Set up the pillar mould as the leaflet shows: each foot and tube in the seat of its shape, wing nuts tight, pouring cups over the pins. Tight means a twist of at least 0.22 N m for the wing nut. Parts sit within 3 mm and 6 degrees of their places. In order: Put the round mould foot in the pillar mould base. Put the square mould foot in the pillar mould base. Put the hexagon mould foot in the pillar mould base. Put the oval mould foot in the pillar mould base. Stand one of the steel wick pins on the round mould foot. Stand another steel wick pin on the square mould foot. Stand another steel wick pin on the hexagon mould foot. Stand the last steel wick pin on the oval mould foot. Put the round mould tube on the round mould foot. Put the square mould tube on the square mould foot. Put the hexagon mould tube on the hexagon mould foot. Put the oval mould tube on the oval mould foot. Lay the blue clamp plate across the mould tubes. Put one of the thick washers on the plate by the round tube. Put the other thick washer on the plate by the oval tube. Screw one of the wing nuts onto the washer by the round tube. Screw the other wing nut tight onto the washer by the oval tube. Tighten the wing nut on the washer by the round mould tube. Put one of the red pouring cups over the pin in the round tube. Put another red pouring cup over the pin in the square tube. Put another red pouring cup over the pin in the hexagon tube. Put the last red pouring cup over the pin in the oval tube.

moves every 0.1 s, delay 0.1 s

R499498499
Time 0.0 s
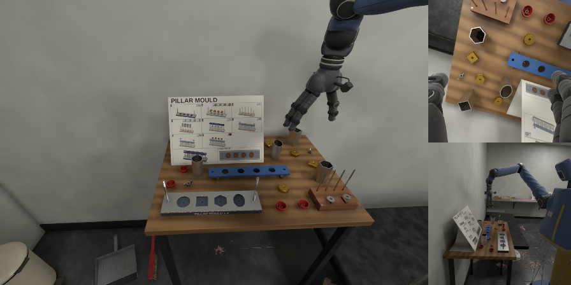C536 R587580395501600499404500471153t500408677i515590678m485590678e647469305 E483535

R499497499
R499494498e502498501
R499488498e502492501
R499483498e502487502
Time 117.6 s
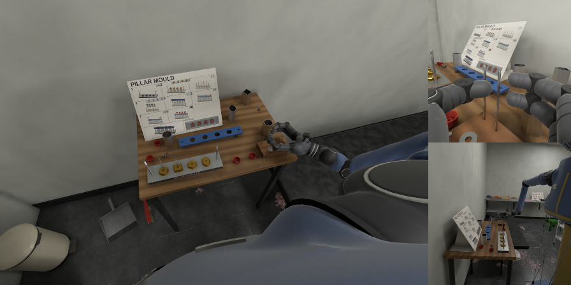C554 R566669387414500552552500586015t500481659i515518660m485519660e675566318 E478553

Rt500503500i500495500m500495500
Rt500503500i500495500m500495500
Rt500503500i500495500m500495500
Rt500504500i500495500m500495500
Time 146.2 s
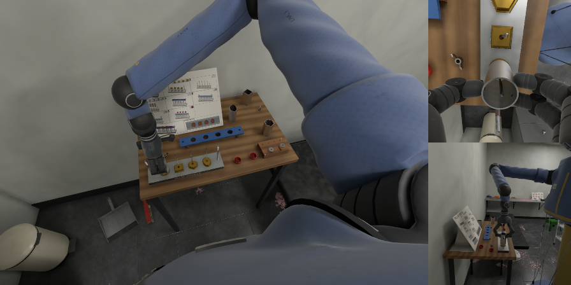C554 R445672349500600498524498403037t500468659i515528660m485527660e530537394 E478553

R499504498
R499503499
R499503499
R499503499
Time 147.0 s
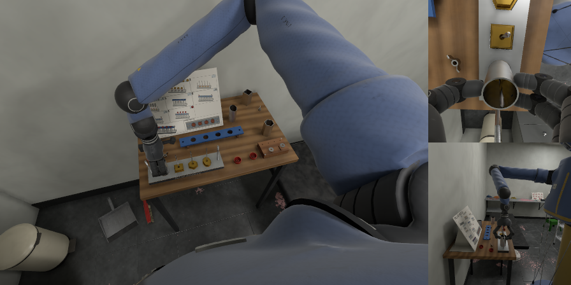C554 R444676349499600498524498403036t500468659i515528660m485527660e530540394 E478553

hold
R500501499
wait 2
Rt500503499i500497499m500497499
R500500499t500500501i500499500m500499500
Rt500498500i500501500m500501500
R500498499t500497500i500503500m500503500
R499495499t500496500i500504500m500504500
R499489499t500495503i500509504m500510504
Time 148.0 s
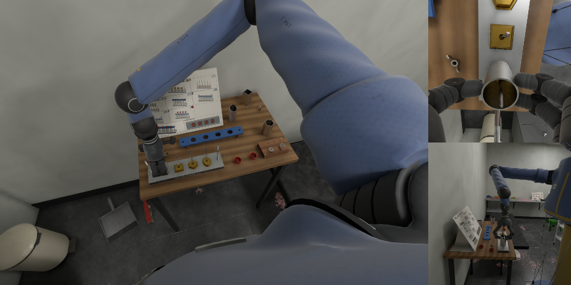C554 R445675349499600498524498403041t500466659i515530660m485529660e530539394 E478553

R500480498t500494507i500509507m500510507e503484499
R501471499
R505462505500502499500m500503503
R512459513500504499500t500500501
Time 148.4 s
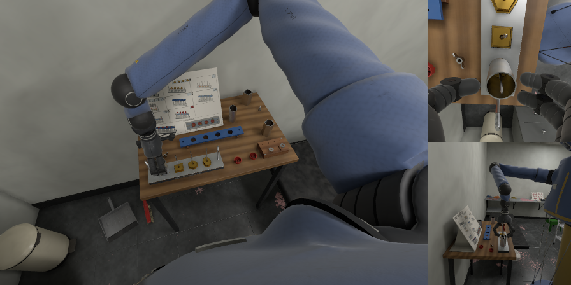C554 R445666350499600498524498403058t500459665i515539666m485539667e533531394 E478553

R522469524500506499500
R530483533500508500500e545488501
R534494538500509500500
R534499539500509499500
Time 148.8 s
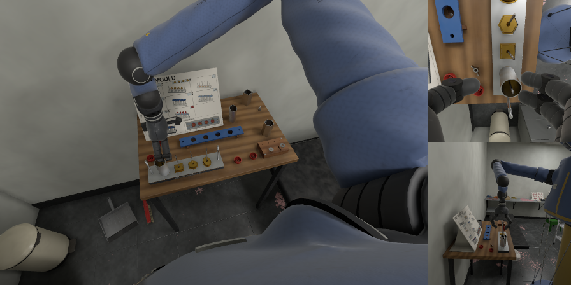C554 R455655362499600498514498401057t500460666i515539667m485539667e551524394 E478553

R534502539500510499500
R534502538501510499500e543502498
R535502538501509499500e539500496
R535502538501509499500
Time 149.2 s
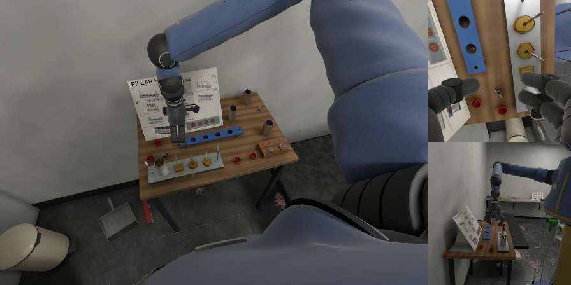C554 R469656376500600498501498400057t500460666i515539667m485539667e565525393 E478553

R535502538501510500500
R535502539501510500500
R535502539501510499500e532504494
R534501538501509499500e529501493
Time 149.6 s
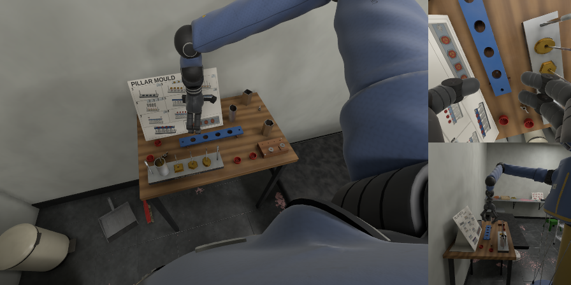C554 R486658396500600498485498401057t500460666i515539667m485539667e585527390 E478553

R533501539501509499500e528503493
R534502538501510499500e527505493
R535501538501510500500e524505493
R535501539501510500500e523505493
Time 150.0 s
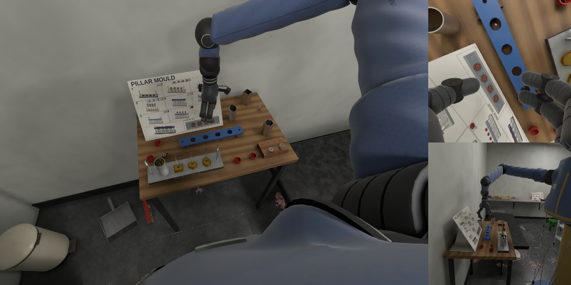C554 R502659413500600498471499404057t500460666i515539667m485539667e597528386 E478553

R535502538501509499500e519505494
R535502538501509499500e516507495
R534501538501510499500e513507496
R534501539501510500500e510507497
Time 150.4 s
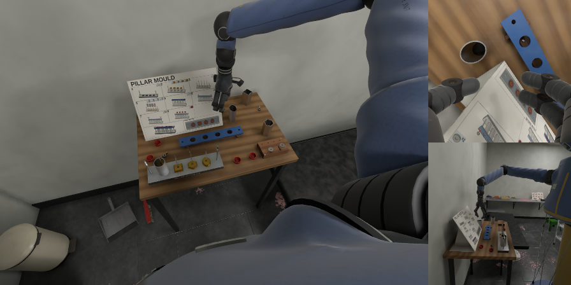C554 R517661430500600499457499410057t500460666i515539667m485539667e604530384 E478553

R534501538501509500500e507506498
R535501538501509499500e507507498
R535501538502510499500e502506500
R534502538501510499500
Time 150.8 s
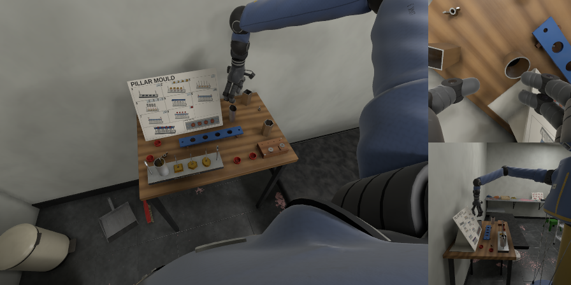C554 R533662447500600499445499417057t500460666i515539667m485539667e607531383 E478553

R533501537501509500500
R530502534501509500500
R525505527502507499500
R517509519502505499500
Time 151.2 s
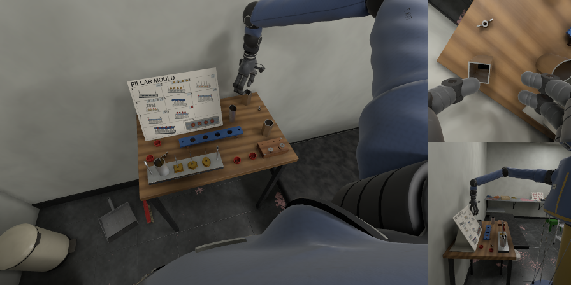C554 R547664463500600499434499425057t500460666i515539667m485539667e607535383 E478553

R508510509
R502509502
R499504499
hold
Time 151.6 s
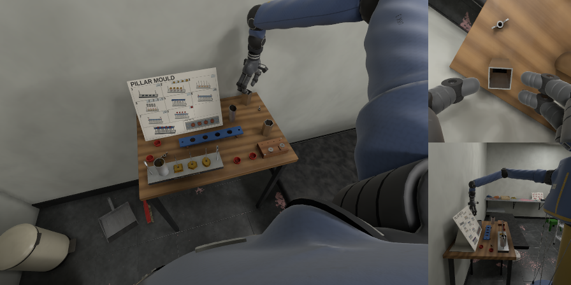C554 R551669467501600500431500427057t500460666i515539667m485539667e606537384 E478553

hold
R499498498500500500500
hold
R499502498
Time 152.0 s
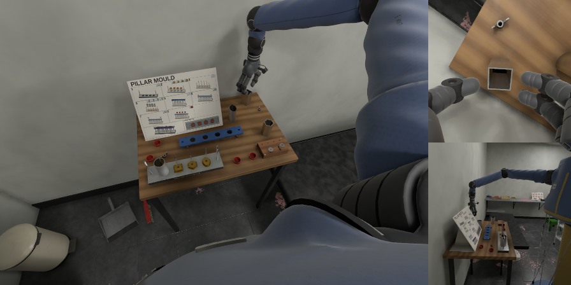C554 R550669467501600500431500427057t500460666i515539667m485539667e606538384 E478553

R499506498500500501500
R499507498
R499508498e494506503
R499513498e492508504
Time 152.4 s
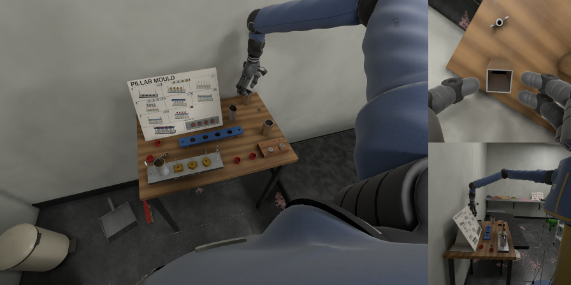C554 R550672467500600500431500427057t500460666i515539667m485539667e605539384 E478553

R499516499
R500516499
R500513499
R500508498
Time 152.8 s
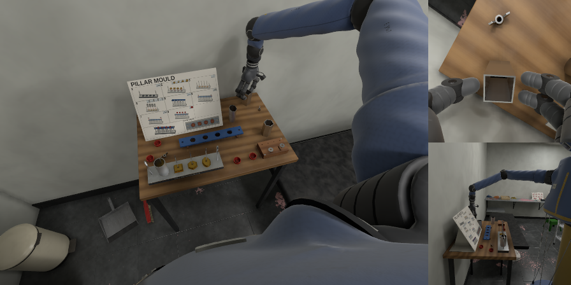C554 R550680467500600499431500427057t500460666i515539667m485539667e604543385 E478553

R499502498
R499499498
hold
R500498499
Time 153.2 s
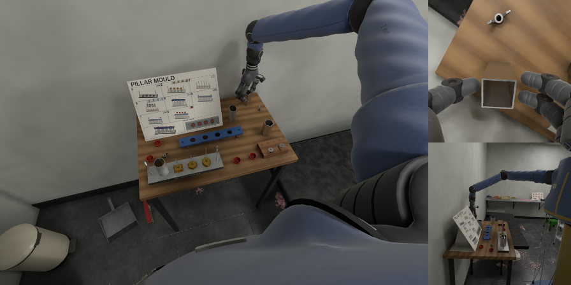C554 R550681467500600500431500427057t500460666i515539667m485539667e604544385 E478553

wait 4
R500497498
hold
R500498498
hold
